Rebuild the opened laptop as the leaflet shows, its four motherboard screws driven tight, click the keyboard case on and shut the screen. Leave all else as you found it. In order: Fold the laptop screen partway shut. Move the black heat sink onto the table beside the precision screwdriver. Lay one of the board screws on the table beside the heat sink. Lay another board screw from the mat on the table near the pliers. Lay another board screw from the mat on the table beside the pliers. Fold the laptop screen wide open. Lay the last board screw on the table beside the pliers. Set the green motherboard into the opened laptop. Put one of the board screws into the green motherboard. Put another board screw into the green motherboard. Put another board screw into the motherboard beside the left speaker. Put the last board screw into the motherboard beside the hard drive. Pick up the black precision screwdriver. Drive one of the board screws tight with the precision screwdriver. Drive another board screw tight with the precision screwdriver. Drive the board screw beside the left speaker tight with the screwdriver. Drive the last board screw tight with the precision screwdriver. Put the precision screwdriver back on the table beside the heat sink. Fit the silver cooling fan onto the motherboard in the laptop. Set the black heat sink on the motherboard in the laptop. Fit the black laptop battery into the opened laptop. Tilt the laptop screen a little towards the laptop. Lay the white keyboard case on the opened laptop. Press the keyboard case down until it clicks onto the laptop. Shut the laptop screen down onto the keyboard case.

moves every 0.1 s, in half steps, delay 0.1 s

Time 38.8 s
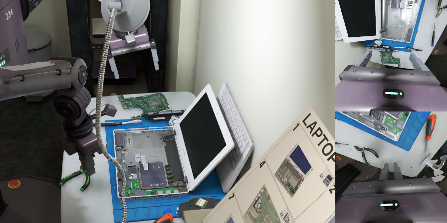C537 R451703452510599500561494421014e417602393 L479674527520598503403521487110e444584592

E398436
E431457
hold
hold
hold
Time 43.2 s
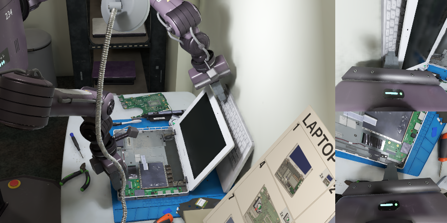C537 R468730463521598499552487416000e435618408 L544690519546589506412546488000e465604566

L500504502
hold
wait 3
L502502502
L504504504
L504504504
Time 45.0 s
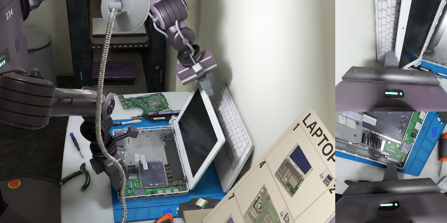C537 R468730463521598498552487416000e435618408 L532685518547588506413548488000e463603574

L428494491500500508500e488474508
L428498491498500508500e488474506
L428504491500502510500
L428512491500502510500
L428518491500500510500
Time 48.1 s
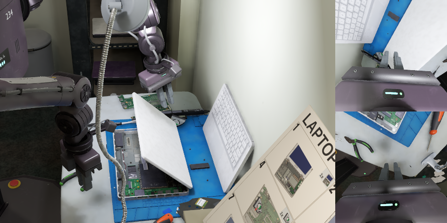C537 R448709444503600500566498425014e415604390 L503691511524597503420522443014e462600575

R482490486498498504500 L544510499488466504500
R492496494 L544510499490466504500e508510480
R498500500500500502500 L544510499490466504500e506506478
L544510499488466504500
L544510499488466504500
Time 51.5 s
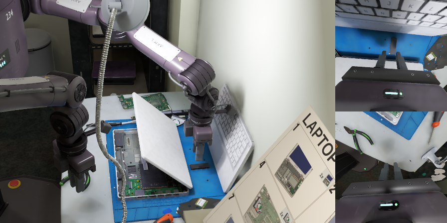C537 R445707441500600500567500426014e411603387 L525724491500600500515500401028e464634528

L498504500
hold
hold
L498506502
L496514502
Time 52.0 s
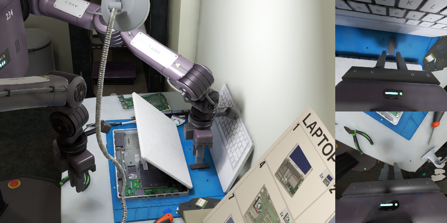C537 R445707441500600500567500426014e411603387 L525725490500600500516500401028e462636525

L496522500
L496528500
L496528500
L498522502
L498514502
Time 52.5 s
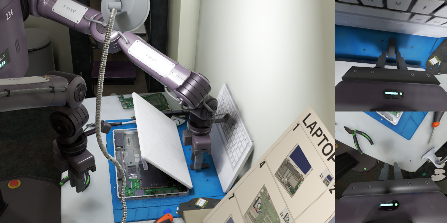C537 R445707441500600500567500426014e411603387 L525731489500600500516500401028e460641522

L498508502
L498504502e502496502
L498502502e502494502
hold
hold
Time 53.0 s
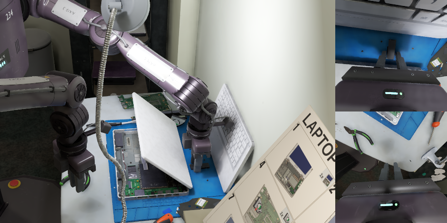C537 R445707441500600500567500426014e411603387 L525733489500600500516500401028e460641522

L498502502498500500497
L498500502498500500497
L498500504500500500500
L498500502
hold
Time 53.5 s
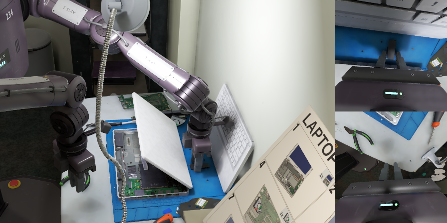C537 R445707441500600500567500426014e411603387 L525732489500600500516500401028e460641523

L498502502500500500497
hold
L498500502500500500497
hold
L498500502500500500497
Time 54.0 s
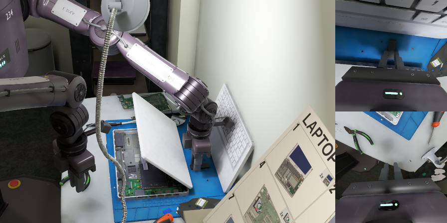C537 R445707441500600500567500426014e411603387 L525733489500600500516500401019e460641522

hold
L498500502500500500497
L498500502500500500497
L498502502498500500497
L498502502498500500497
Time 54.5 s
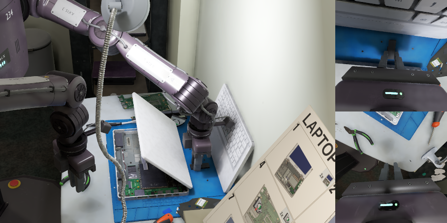C537 R445707441500600500567500426014e411603387 L525732489500600500516500401018e459642522

L498500502500500500497
L498500502500500498497
L498502502500500498497
L498500504500500500497
L498500504500500500497
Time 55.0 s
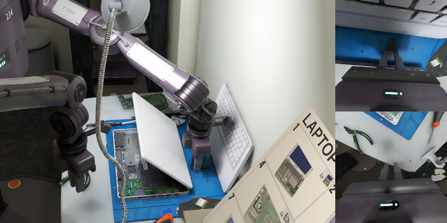C537 R445707441500600500567500426014e411603387 L525732489500600500516500401018e460641522

L498502502500500500497
L498502502500500500497
hold
L498500502
L498496502500500500497
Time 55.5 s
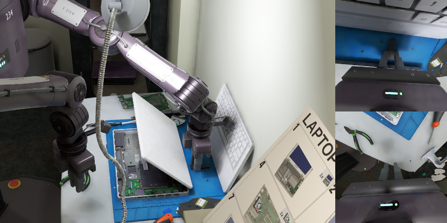C537 R445707441500600500567500426014e411603387 L525732489500600500516500401018e459642522

L498488502500500500497
L496480502500500500497
L496472504500500500497
L494456506500502500497
L490438506500506500497
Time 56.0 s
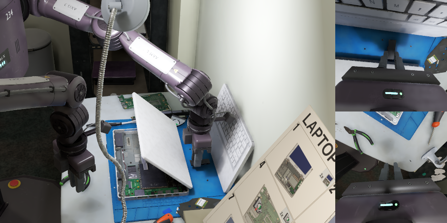C537 R445707441500600500567500426014e411603387 L524725489500600500516500401018e463636526

L484424508498508500497
L478418510500510500497e525430558
L470418513500516500497e513430554
L460426515500522502500e507432556
L454436519500526502497e499428554
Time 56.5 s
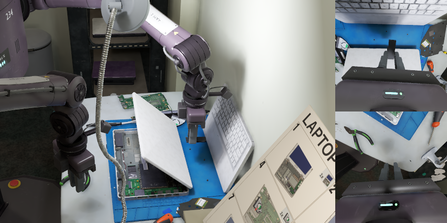C537 R445707441500600500567500426014e411603387 L519705491501600500504500400018e468621541

L446448523500530502497e493430550
L440456525500534502497
L438460525500536500497e487446548
L438460523500536500497e483446542
L438460525500534502497e481452540
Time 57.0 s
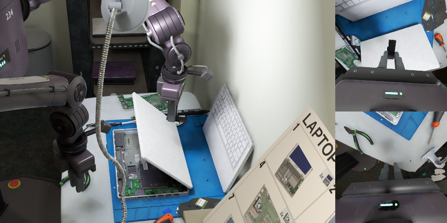C537 R445707441500600500567500426014e411603387 L504691497501600500474500404018e466604557

L439466525500534502500
L439472525500536500497
L440478525502536500497e477462530
L440484525502534502500e476458524
L440490523500534502500e479472528
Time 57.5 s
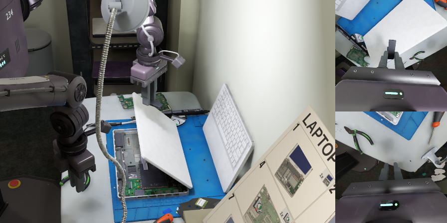C537 R445707441500600500567500426014e411603387 L487682503501600500443500418018e460593569

L440496523500534500500e483484530
L442500525500534500500e485488530
L442500525500536500500e485490528
L442502523500534500500e487492526
L442506523500534502497e488494522
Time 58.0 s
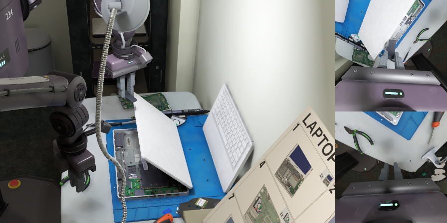C537 R445707441500600500567500426014e411603387 L470681509501600500419501442018e455589578

L446520523500532502500e494500516
L450538521500528500500e502510510
L456558517500524500500e516528502
L462578515500522500500e524538492
L468594513500520500500e528542483
